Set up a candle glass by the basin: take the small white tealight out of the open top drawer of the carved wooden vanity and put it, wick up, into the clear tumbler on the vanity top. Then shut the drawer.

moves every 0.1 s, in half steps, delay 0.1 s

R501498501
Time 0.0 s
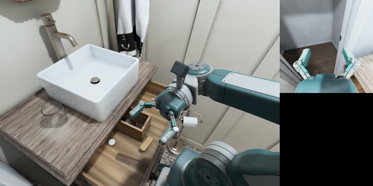C545 R504564289431507428428496569070

R497510506506498500500
R493528513517494499497
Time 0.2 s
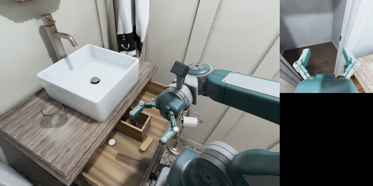C545 R504565289431508428428495569070

R491546519525490499500
R488558522532488498500
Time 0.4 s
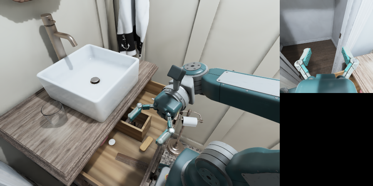C545 R503569291433514427426490567067

R487564523535486498500
R487564526535486498496
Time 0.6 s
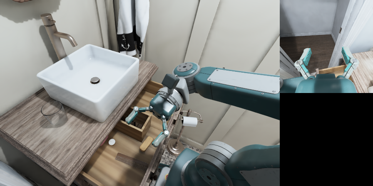C545 R502574293435521427424485563067

R487564526535486498500
R487566526535486498500
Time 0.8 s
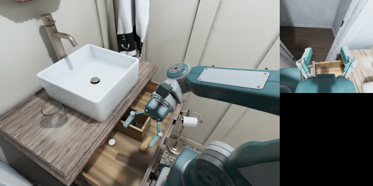C545 R500583296441534427420476554063

R487566526535486498500
R488564527535486498497
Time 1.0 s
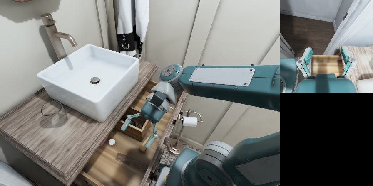C545 R498591299445543429417470546063

R488564527537486499500
R488564527538486497500
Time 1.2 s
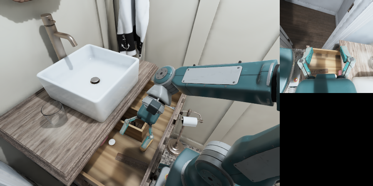C545 R496598302449553432414465537060

R488564527537486496500
R488564527535486498496
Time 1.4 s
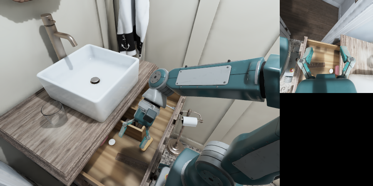C545 R495606305453563438412461527060

R488564527535486500500
R488564527537486499500
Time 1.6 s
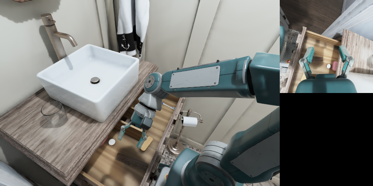C545 R493611307456569443411459519056

R488564527535484498500
R488562527535484498496
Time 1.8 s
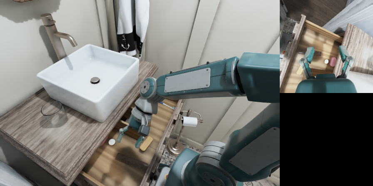C545 R491621311460578452410457506056

R488562527537486499500
R488562527537486499500
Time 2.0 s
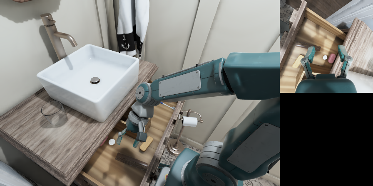C545 R490628314463584460409458495052

R488564527534486499500
R488564530534486499500
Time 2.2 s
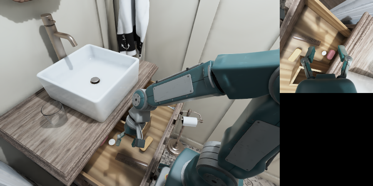C545 R488635317466589470410460484052

R488562530535484500500
R488562530535484500500
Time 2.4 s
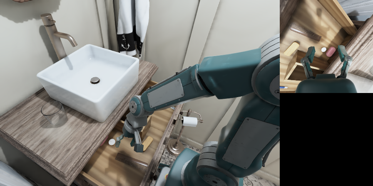C545 R487641319467592477410462477052

R488562530535486500500
R487564529535484500500
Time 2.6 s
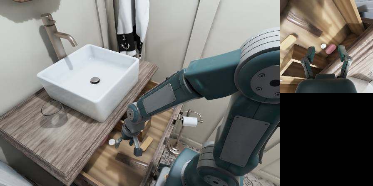C545 R485650323468594490413467464052

R485564530535484500500
R485564533535484503500
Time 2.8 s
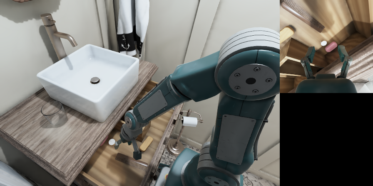C545 R483657326469595501415473454052

R485562533534482505500
R484562534534482505500
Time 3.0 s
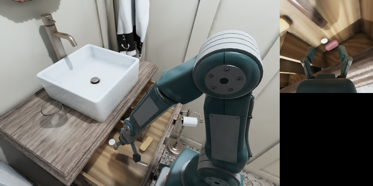C545 R481665330467594511419478446052

R483560536533482506500
R481560537531482508500
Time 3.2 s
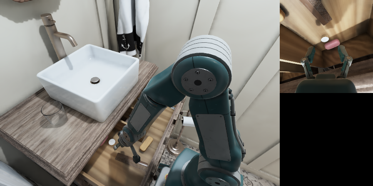C545 R478672334465591520423484438052

R478556537531480508500
R474552539530480509500
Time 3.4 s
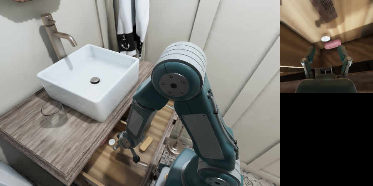C545 R477677337462589526427489432052

R476542535524484506500
R481528529517488505500
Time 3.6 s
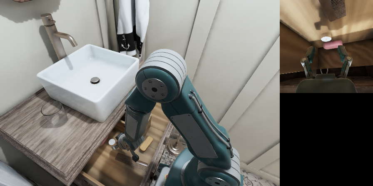C545 R473684342456583534434496425052

R489512517510494504500
hold
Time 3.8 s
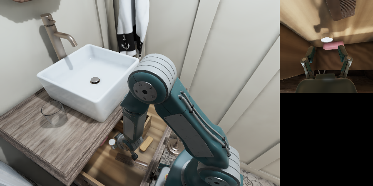C545 R471687344454581537437499422052

R501498501
R503498500500500500500
hold
R495506506
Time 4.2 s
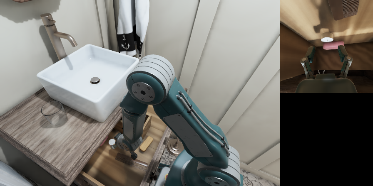C545 R470687345453580537437500422052

R482522513
R479530516
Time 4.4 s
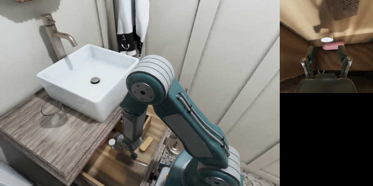C545 R470688345453580537438500422052

R481526515
R483522512
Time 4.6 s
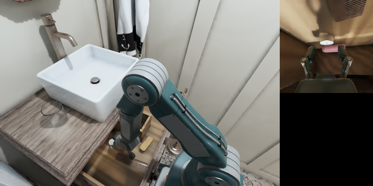C545 R467692347453580537437500422052

R486520512
R492514509
